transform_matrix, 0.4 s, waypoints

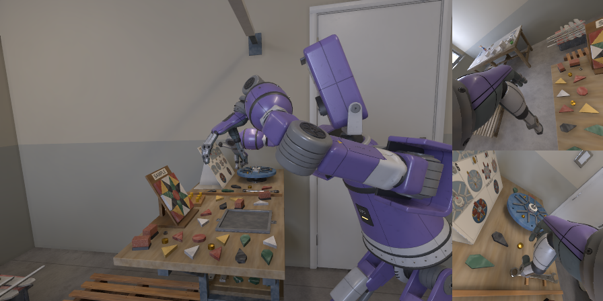R 221 -782 138, 0 -1 -100, -69 -72 1, 23, tips 16 20 107, 17 73 108, 6 43 74, -10 40 66. L 479 -78 342, 0 0 -100, -100 0 0, 96, tips 15 12 123, 21 -106 124, 4 -106 125, -13 -107 122. Base. Camera 665 693 480, -24 -96 -15, -97 25 -5
right matrix: 0.720 -0.694 -0.003 0.221 -0.694 -0.720 -0.005 -0.782 0.002 0.006 -1.000 0.138; gripper: 0.023; thumb: 0.016 0.020 0.107; index: 0.017 0.073 0.108; middle: 0.006 0.043 0.074; ring: -0.010 0.040 0.066
left matrix: 0.000 -1.000 -0.001 0.479 -1.000 0.000 -0.002 -0.078 0.002 0.001 -1.000 0.342; gripper: 0.096; thumb: 0.015 0.012 0.123; index: 0.021 -0.106 0.124; middle: 0.004 -0.106 0.125; ring: -0.013 -0.107 0.122
base: 0.000 0.000 0.000

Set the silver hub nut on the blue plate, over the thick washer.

right matrix: 0.726 -0.687 0.000 0.220 -0.687 -0.726 0.004 -0.783 -0.003 -0.003 -1.000 0.138; middle: 0.006 0.043 0.073
left matrix: 0.000 -1.000 0.000 0.479 -1.000 0.000 0.000 -0.078 0.000 0.000 -1.000 0.343
base: 0.026 0.061 0.033
